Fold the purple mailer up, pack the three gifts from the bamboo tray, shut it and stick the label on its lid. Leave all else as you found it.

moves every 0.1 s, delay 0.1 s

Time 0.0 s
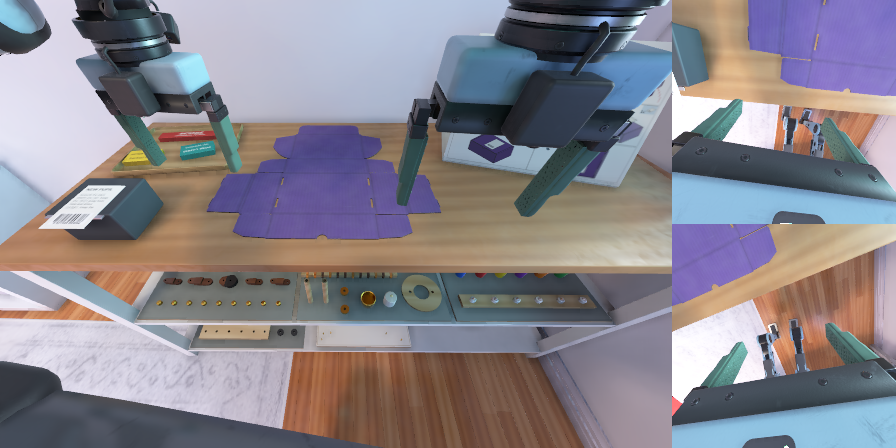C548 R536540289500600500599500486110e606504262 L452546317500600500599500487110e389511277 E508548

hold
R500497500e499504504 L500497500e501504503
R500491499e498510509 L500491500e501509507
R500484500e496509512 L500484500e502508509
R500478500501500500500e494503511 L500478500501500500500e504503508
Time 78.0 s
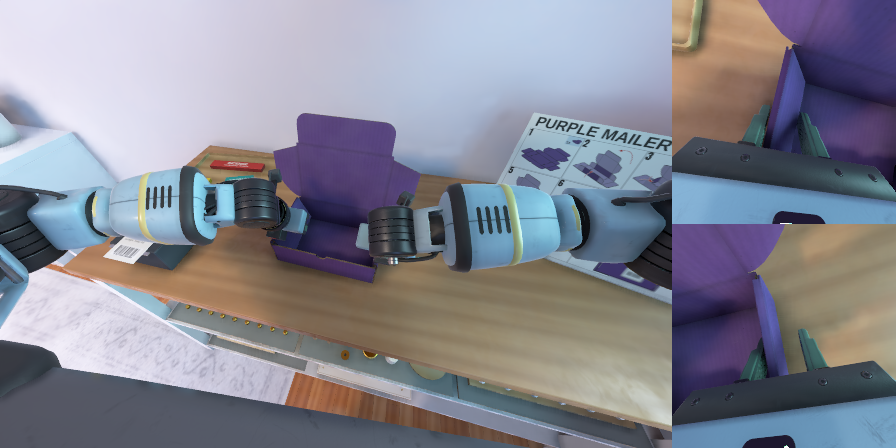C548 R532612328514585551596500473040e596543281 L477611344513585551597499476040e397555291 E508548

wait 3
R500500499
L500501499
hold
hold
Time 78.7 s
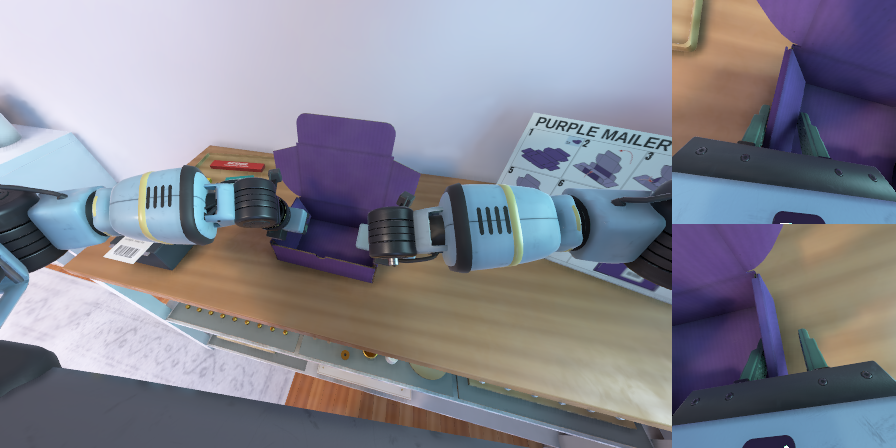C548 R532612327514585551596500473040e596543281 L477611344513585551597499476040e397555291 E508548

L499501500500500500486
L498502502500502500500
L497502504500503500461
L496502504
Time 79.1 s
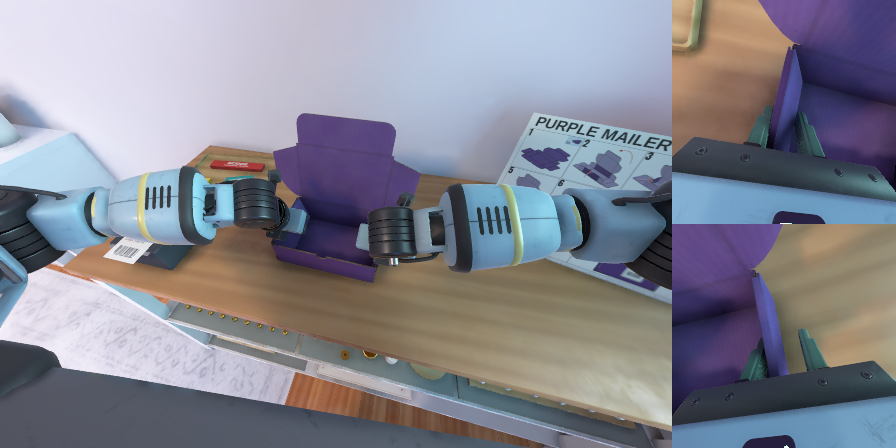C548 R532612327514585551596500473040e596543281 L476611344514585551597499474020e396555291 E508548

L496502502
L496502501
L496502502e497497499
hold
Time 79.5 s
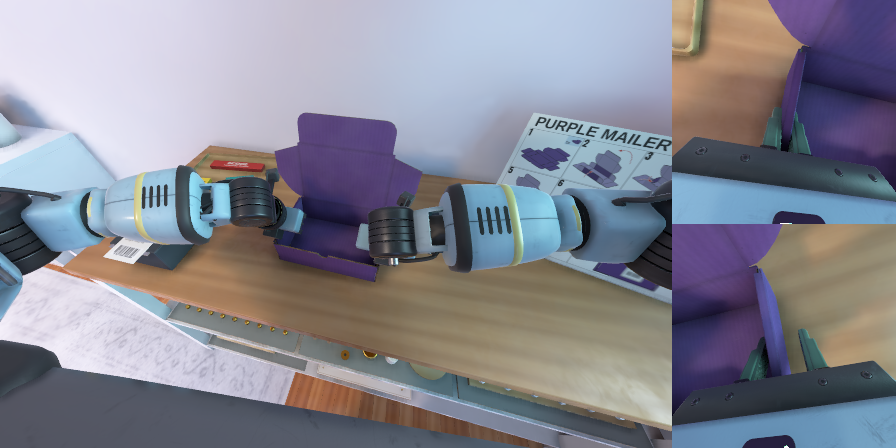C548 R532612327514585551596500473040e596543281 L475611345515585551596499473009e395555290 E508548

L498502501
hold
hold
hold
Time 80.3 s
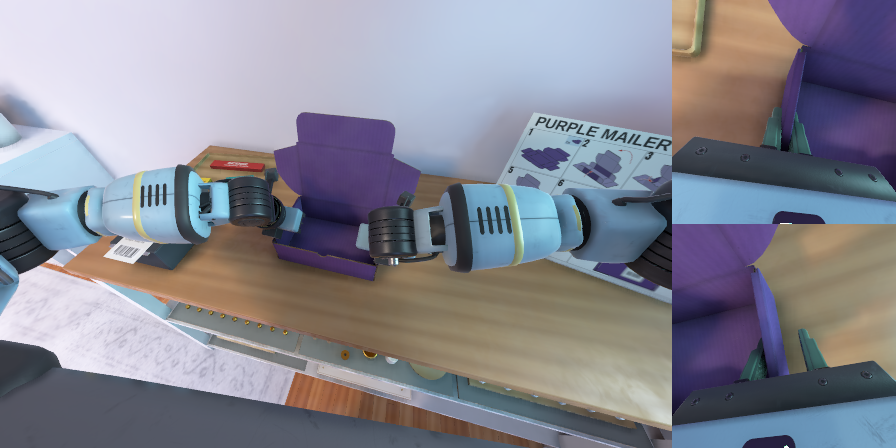C548 R532612327514585551596500473040e596544281 L474611346515584552596500473009e395554290 E508548

R500501501 L500517499
L500517499
L501518499
L501520499
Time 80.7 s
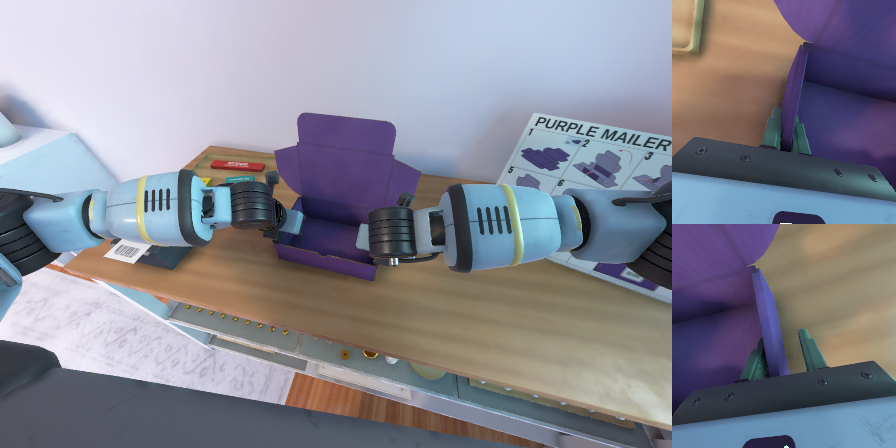C548 R532612327514585551596500473040e596544282 L475613346515584552596500473009e395555291 E508548

L501520499
hold
L501518499
L501517499500501499507
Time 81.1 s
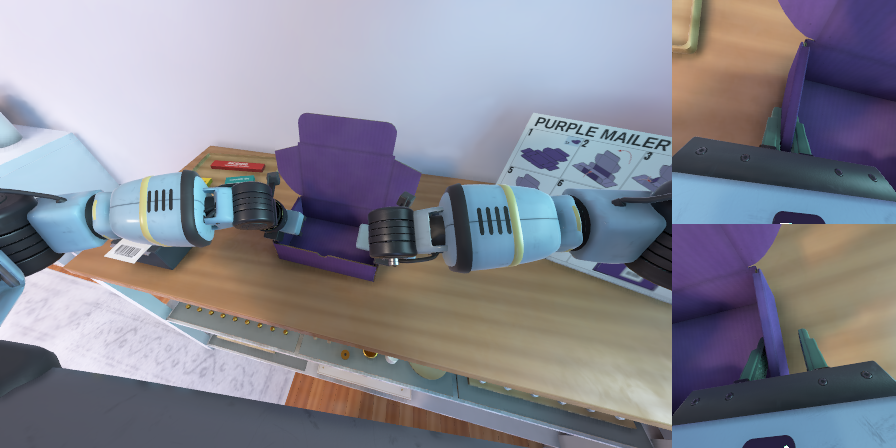C548 R532612327514585551596500473040e596544282 L475614346514585551596500473010e396556291 E508548

hold
hold
hold
hold
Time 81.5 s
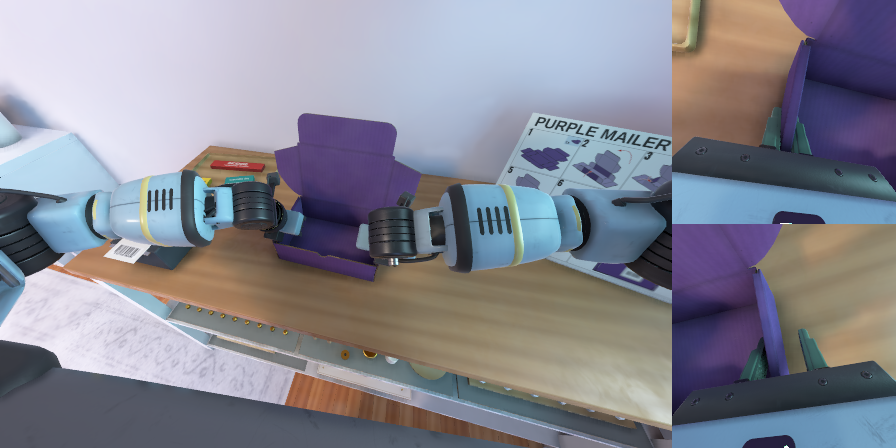C548 R532612327514585551596500473040e596544282 L475614346514585551596500473010e396556291 E508548

hold
L501516500501500500490
hold
hold
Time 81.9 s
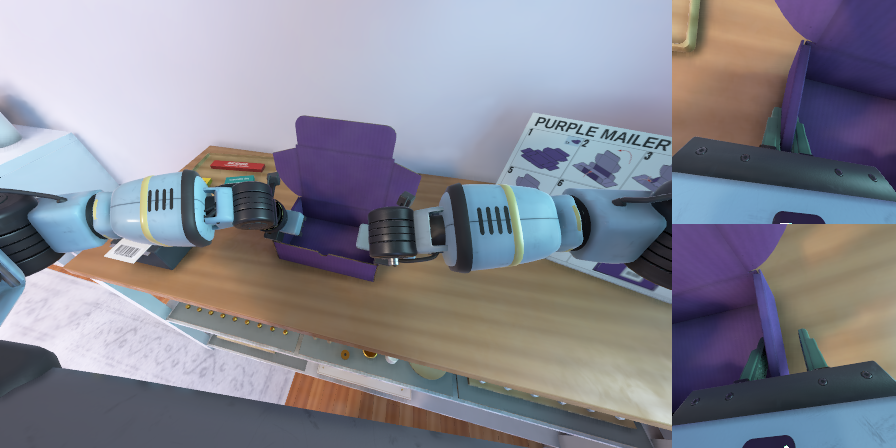C548 R532612327514585551596500473040e596544282 L475614346514585551596501473009e396556291 E508548

hold
hold
hold
L501516500500500499508
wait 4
L501515500501500499508
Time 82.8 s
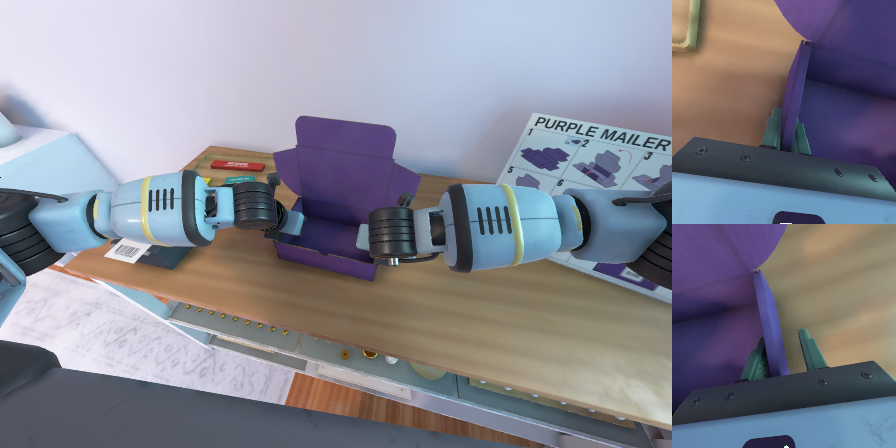C548 R532612327514585551596500473040e596544282 L475614346514585551596500473010e396556291 E508548

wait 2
L501515500501501499510
L501515500501501499506
hold
L500507501
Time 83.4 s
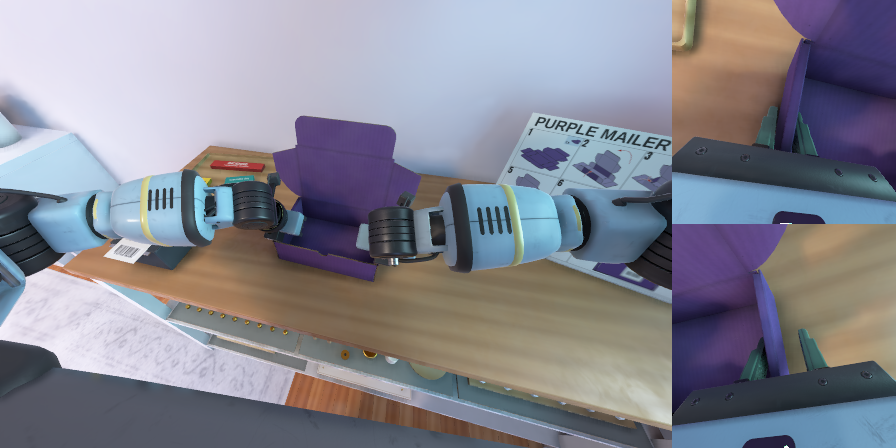C548 R532612327514585551596500473040e596544281 L475615345515586550596499472015e396556291 E508548

L500501501502499500525
L500497501
L500494501503500500500
L500492501
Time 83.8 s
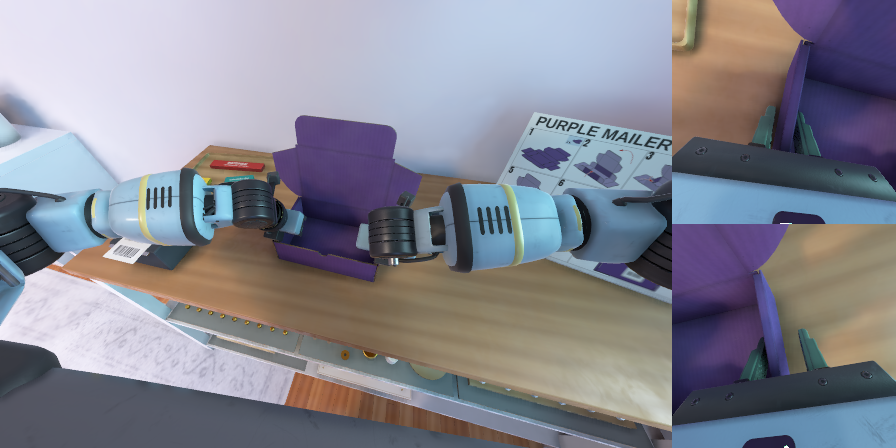C548 R532612327514585551596500473040e596543281 L475613345514585550596500473039e396555290 E508548

L500492501e498493500
hold
L500499500
hold
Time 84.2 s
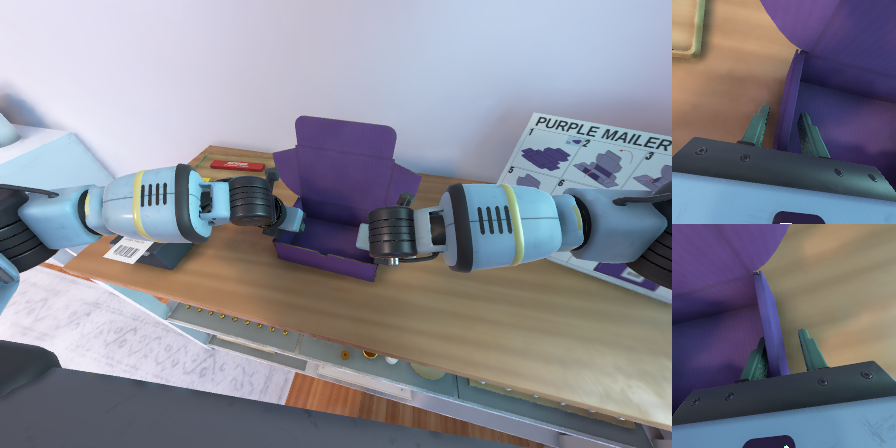C548 R532612327514585551596500473040e596543281 L475611345515585551596500473041e395553290 E508548

L500500500
R499498499 L500497499499500500500
R495483493497500501500 L499483492496500501500
R491467487493500502500 L497467485493500502500
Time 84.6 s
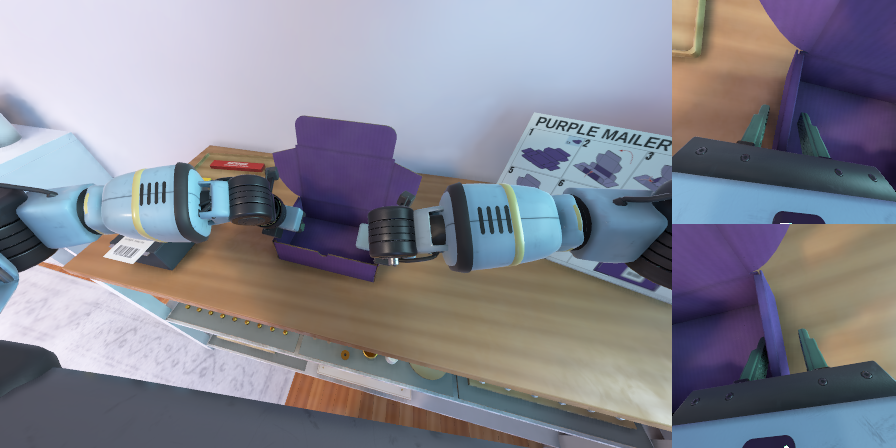C548 R531609326514586549596500473040e596542281 L475608344514586549596500473041e395552290 E508548

R489459485491500502500 L497459481492500503500
R489462485491501502500 L497462482491500503500
R493476491 L498476489e501484501
R498492498498500501500 L500492496
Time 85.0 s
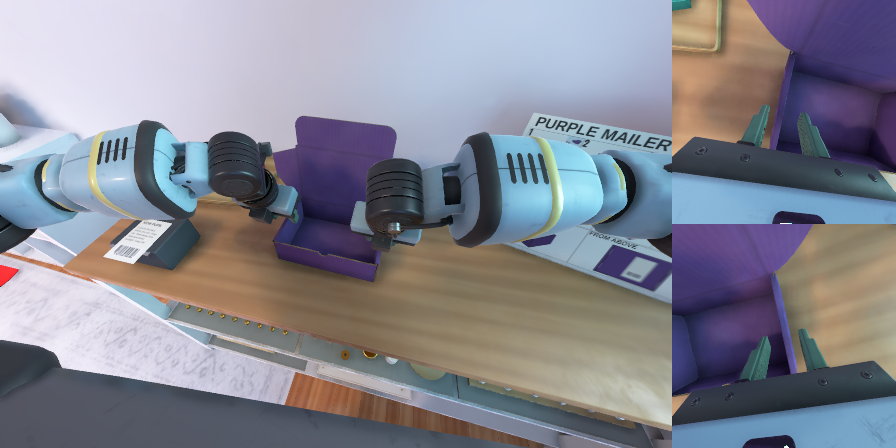C548 R528594321512591540596500472040e595534281 L474593337511591540596500473041e394544291 E508548

hold
R500501500
L496500499
L474498496
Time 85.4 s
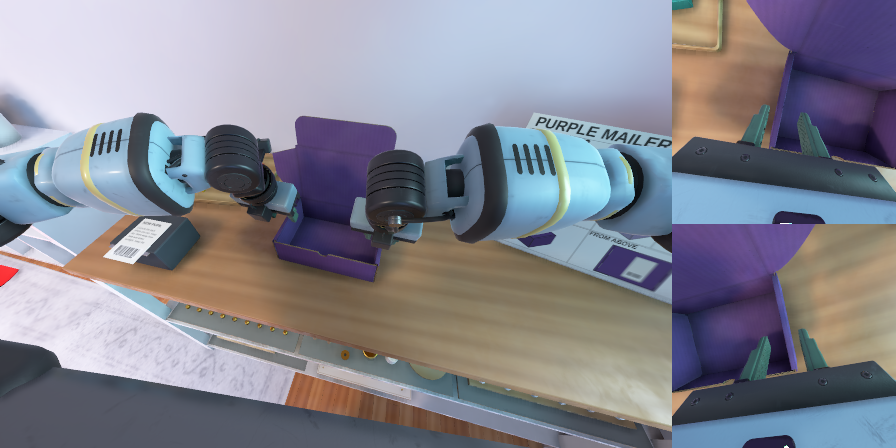C548 R527594321511591539596500472040e596534281 L473593336511591540596500473041e394543290 E508548

L451496492
L439495490
L438495489e455496454
L439495490e459495451
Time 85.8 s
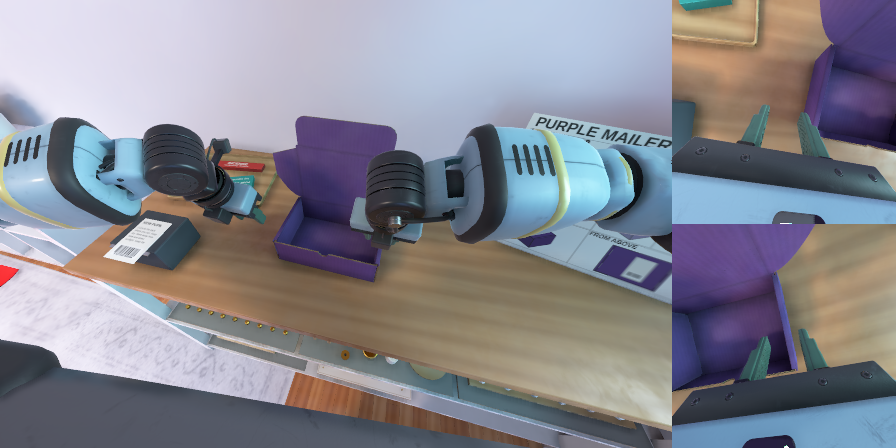C548 R527594321511591539596500472040e596534281 L453591333511591540596500473041e380543279 E508548

Re499496500 L440495490e465497450
L439496489
L439495490
L439496490
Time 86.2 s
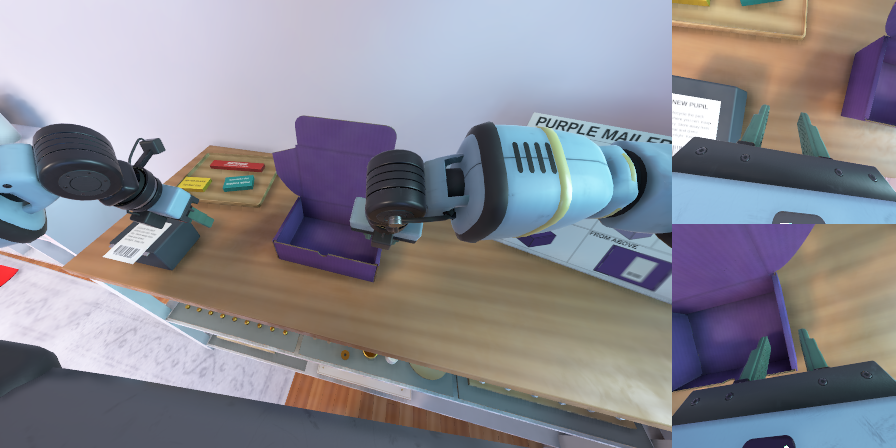C548 R527594320511591539596500472040e596533281 L426589328512591540596500473041e364542257 E508548

L440495490
L439495490
L439495490
L439495490
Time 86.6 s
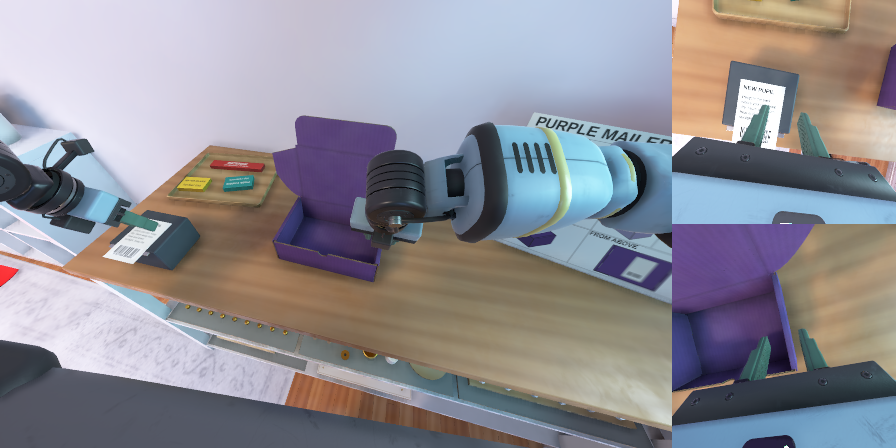C548 R527594320511591539596500472040e596533281 L400587324512591540596500473041e357542236 E508548

L439495490e496501470
L439495490499500501500e498504476
L439495490
L439496490
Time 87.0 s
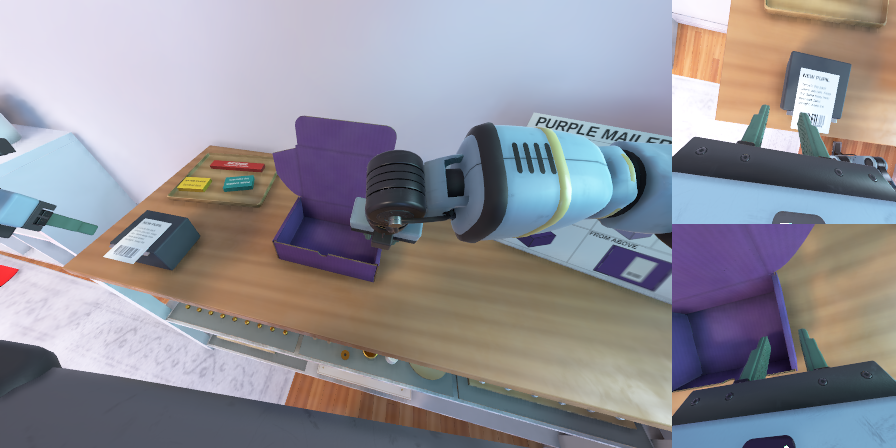C548 R527594320511591539596500472040e596533281 L370584319511591539596500472041e356542221 E508548

L443496490
L465497494500500500500
L488499498
hold
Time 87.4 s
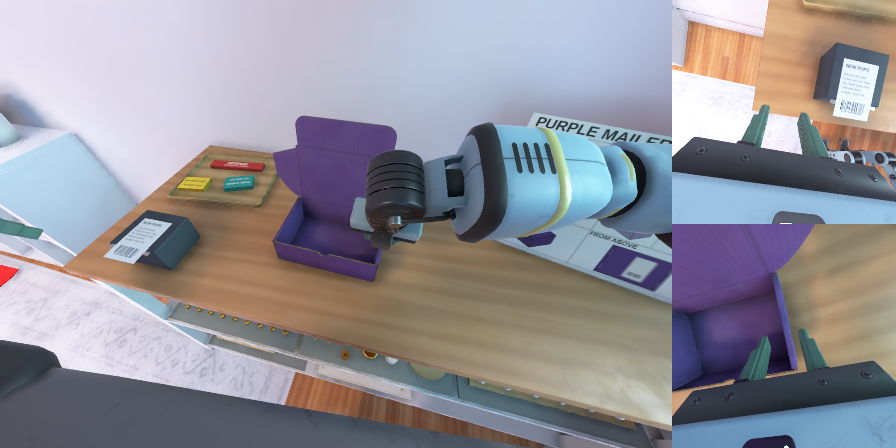C548 R527594321511591539596500472040e596533281 L354583316512591539596499472041e356542218 E508548

hold
L500500500
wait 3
B499501497
B498505490
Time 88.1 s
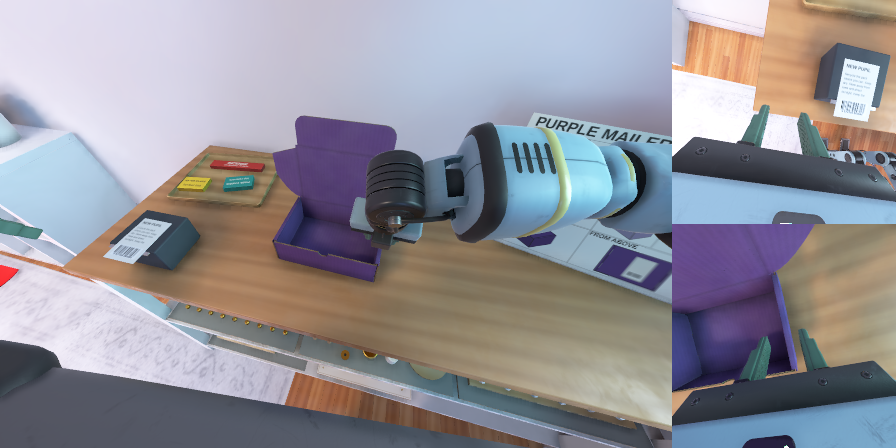C548 R527594320511591539596500472040e596533280 L354583316511591539596500473041e356542218 E508548

L499500500 B497510480
B497516470
B496521460
B494525450
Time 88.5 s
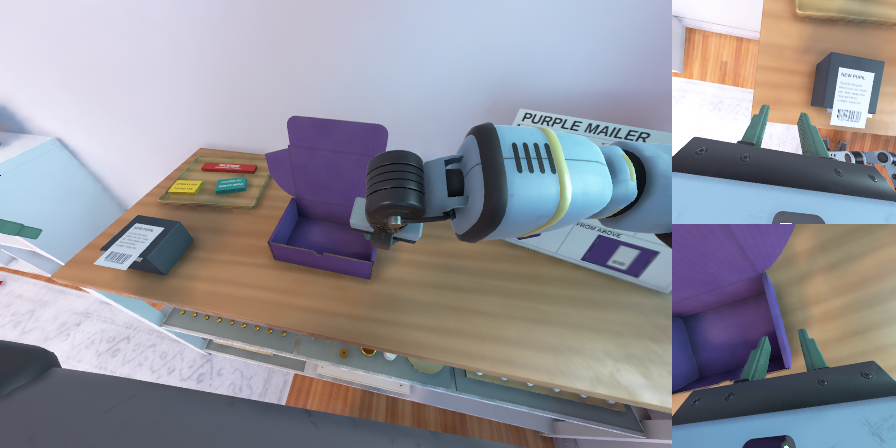C548 R527594321511591539596500472040e595533281 L354583316511591539596500473041e356542218 E508548

L500500500 B493528442
B493532436
B493535432
B493536428
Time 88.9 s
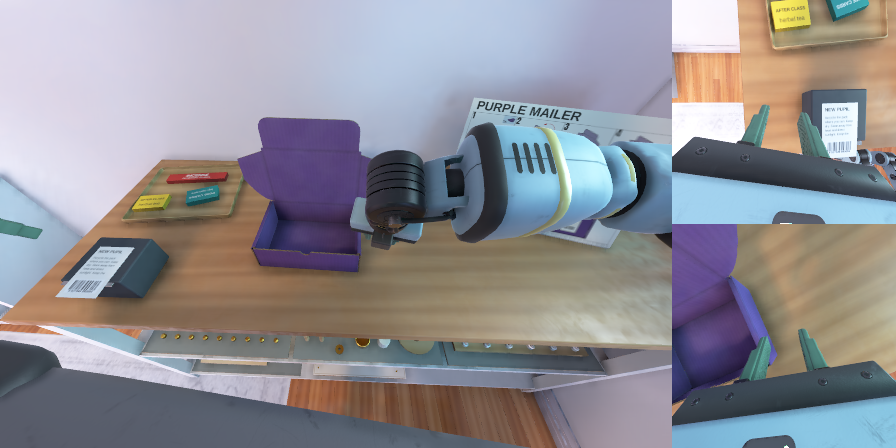C548 R527594321511591539596501472040e595533278 L354583316511591539596500473041e354542222 E508548

B492537426
B492537425
B493537426
B493535430
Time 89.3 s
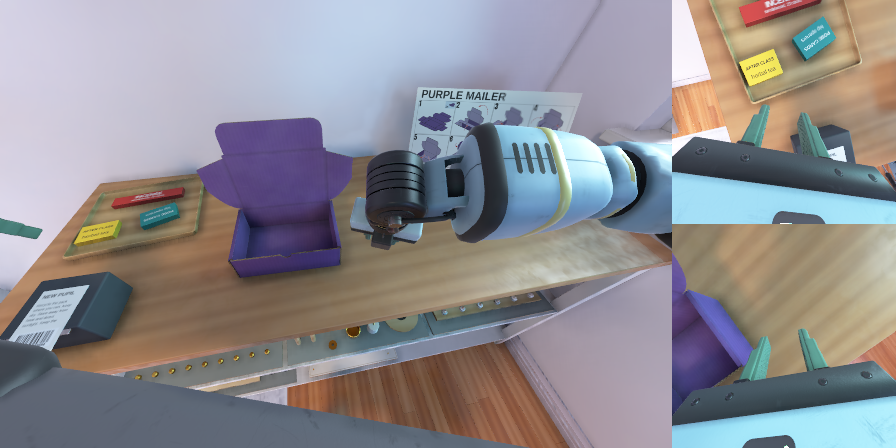C548 R527594321511591539596500472040e596533278 L354583316511591539596500473041e354542222 E508548

B493533434
B493530440
B494527446
B495522455
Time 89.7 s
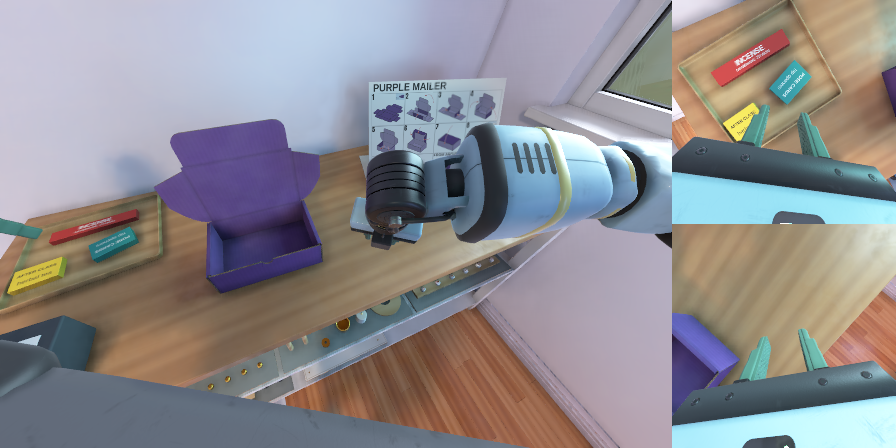C548 R527594320511591539596500472040e596533281 L354583316512591539596500473041e356542218 E508548

B496518464
B497513474
B498507484
hold
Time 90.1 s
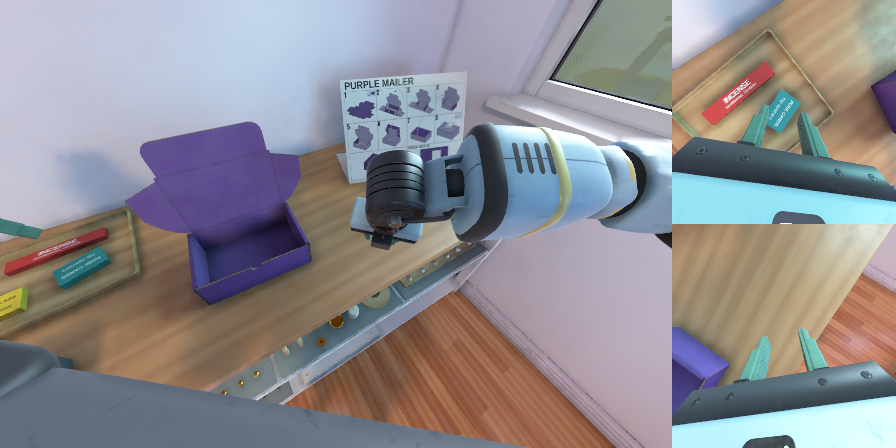C548 R527594320511591539596500472040e596533280 L354583316512591539596500473041e356542219 E508548

hold
hold
hold
hold
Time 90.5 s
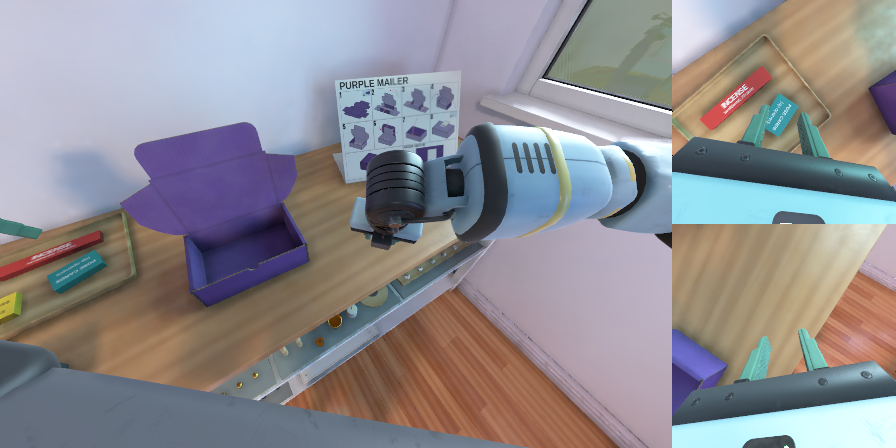C548 R527594320511591539596500472040e595533281 L354583316511591539596500473041e356542218 E508548

hold
hold
E504500
E524498
E554495
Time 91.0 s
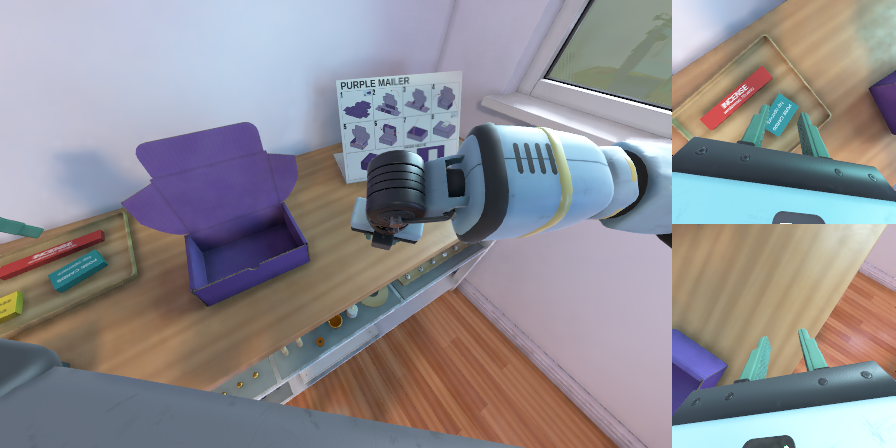C548 R528594320511591539596500471040e596533280 L355583317512591539596500472041e356542219 E508548

E582493
E593492
E582493
E552496
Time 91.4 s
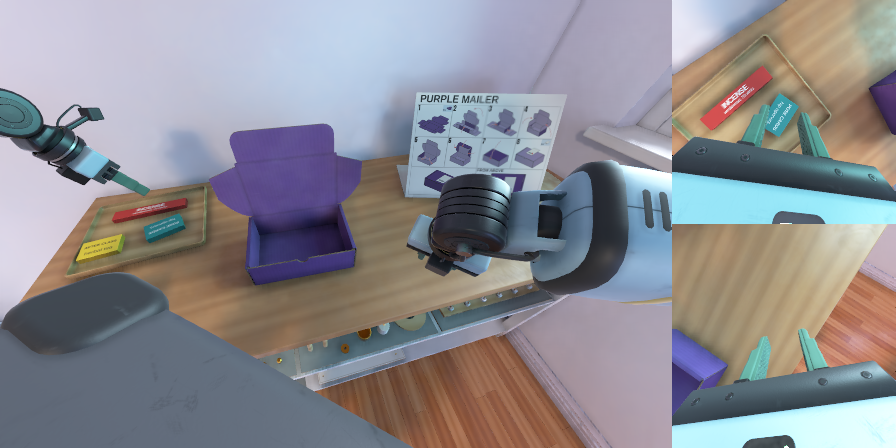C546 R561595305525591532579500439040e609534242 L398584364525591532579500439041e363543273 E529546

hold
hold
hold
hold
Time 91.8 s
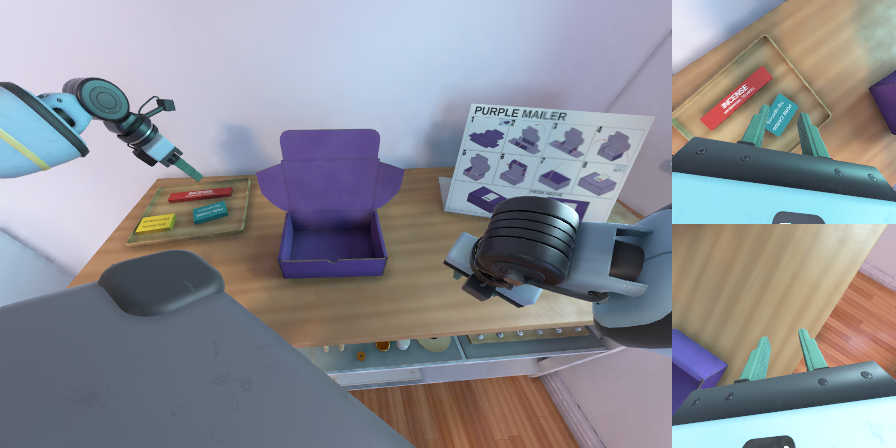C546 R567595299527591530573500432040e610534233 L410584373528591530573500432041e368543285 E534546

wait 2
L498512499492509510540
L495524498485518519540
L495531498483520521540
L494532498486518519500
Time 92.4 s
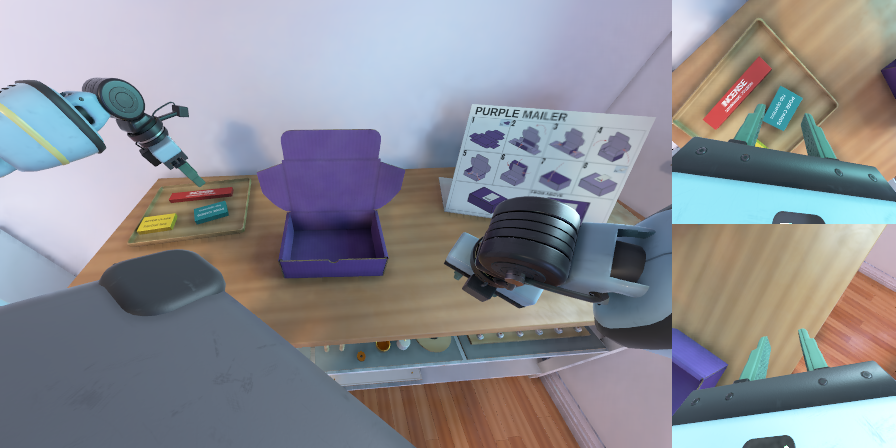C546 R567595299527591530573500432040e610534233 L409590373515598513561501421066e374542296 E534546

L496534498491513513500
L498534498496507506500
L499522499499503502500
hold
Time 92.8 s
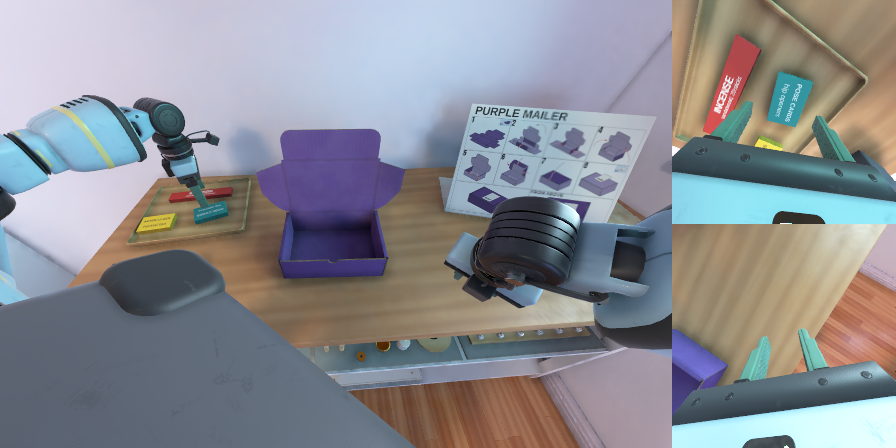C546 R567595299527591530573500432040e610534233 L408605372500600500547500412084e378544301 E534546

hold
hold
hold
L503512498500502500500
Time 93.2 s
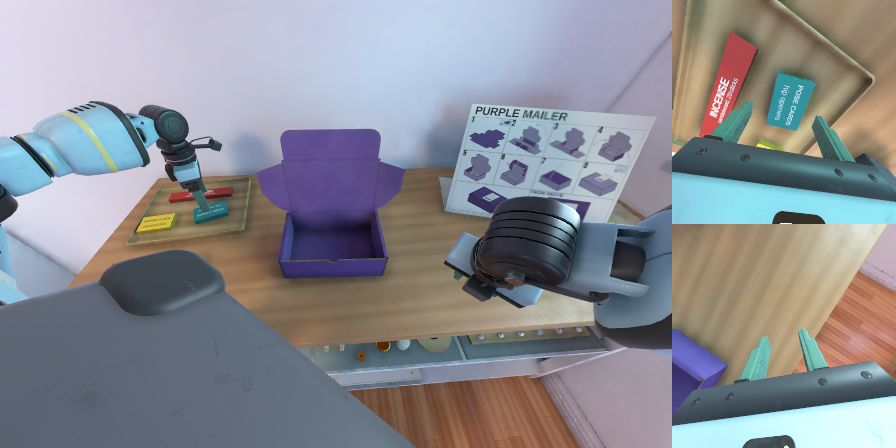C546 R567595299527591530573500432040e610534233 L408605372500600500547500412084e378544301 E534546

L505523495500503500500
L504526496
L501522498500501500500
L500514499
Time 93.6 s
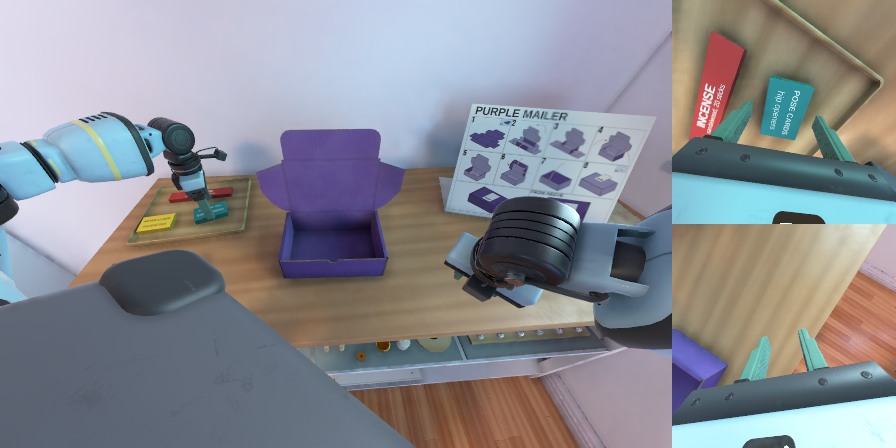C546 R567595299527591530573500432040e610534233 L409614371500600500544500410084e378545301 E534546

hold
hold
L500500500500500500496
hold
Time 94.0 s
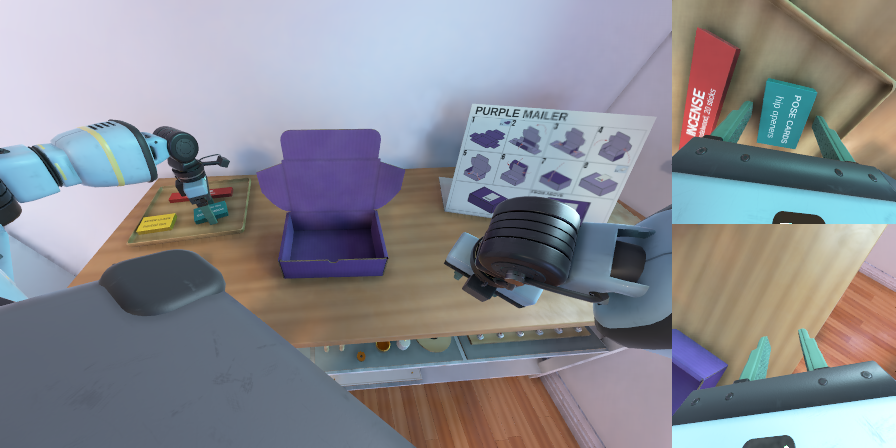C546 R567595299527591530573500432040e610534233 L409616370500600500544500410084e378545302 E534546

L500500500500500500496
hold
L500500500500500500496
hold
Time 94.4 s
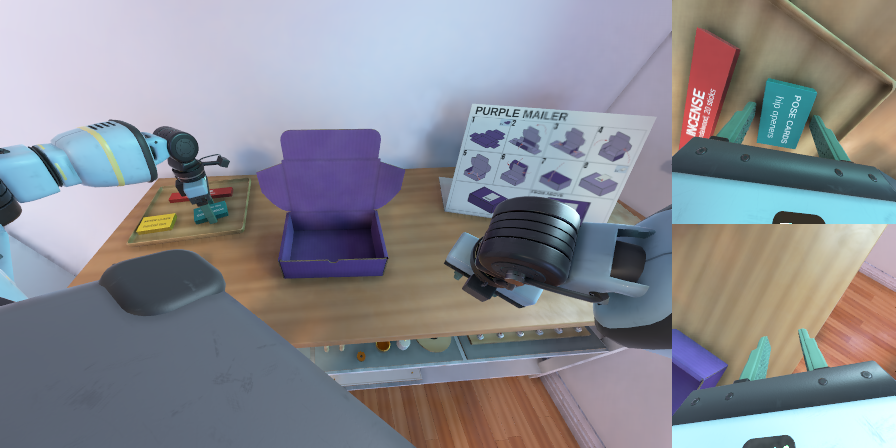C546 R567595299527591530573500432040e610534233 L409616370500600500544500410072e378545302 E534546

L500500500500500500496
hold
L500500500500500500496
hold
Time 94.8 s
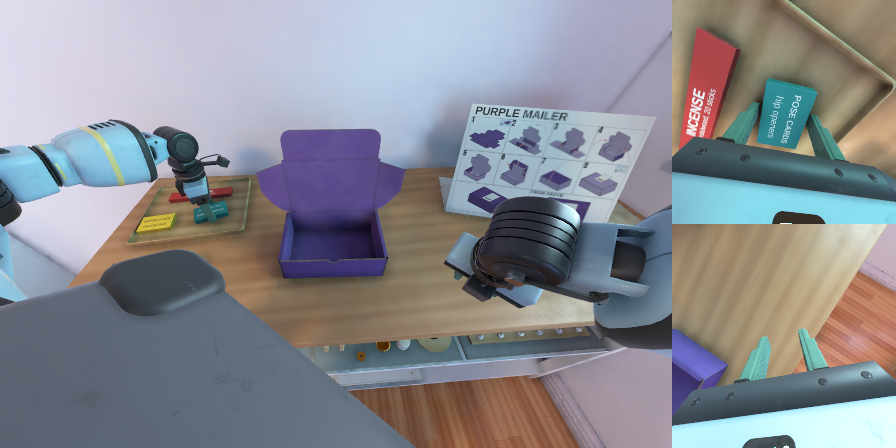C546 R567595299527591530573500432040e610534233 L409616370500600500544500410064e378545302 E534546

L500500500500500500496
hold
L500500500500500500496
hold
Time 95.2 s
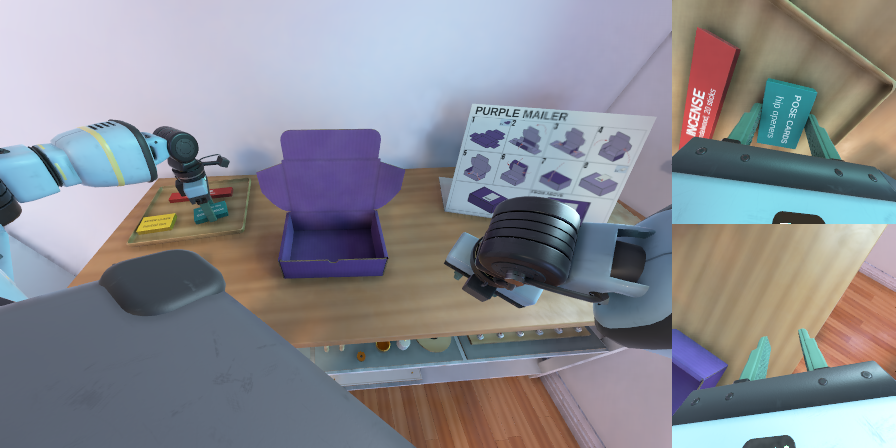C546 R567595299527591530573500432040e610534233 L409616370500600500544500410058e378545302 E534546

L500500500500500500496
hold
L500500500500500500496
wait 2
L500475501
L501452499500502500500
L502447491500504500500
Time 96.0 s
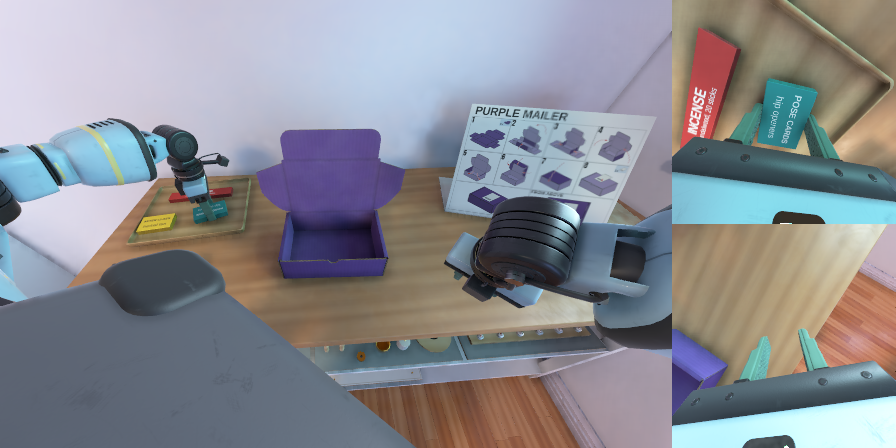C546 R567595299527591530573500432040e610534233 L409609371500600500544500410058e377544300 E534546

L505457481500506500500
L509473466500511500500
L513487452499515500500e482500473
L516495444499516500500e481502468
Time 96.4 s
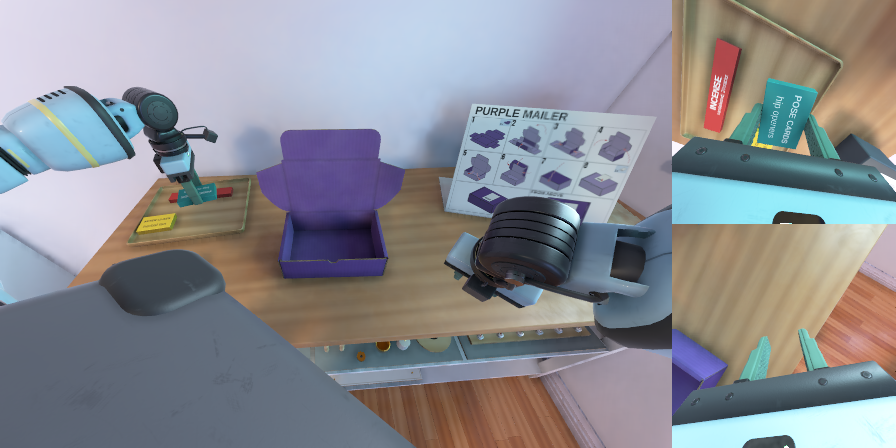C546 R567595299527591530573500432040e610534233 L412594359500600501531501405058e371542291 E534546

L519499443499516500500e485501471
L525501451499514500500e491500482
L532501461499512499500
L542501474499508499500
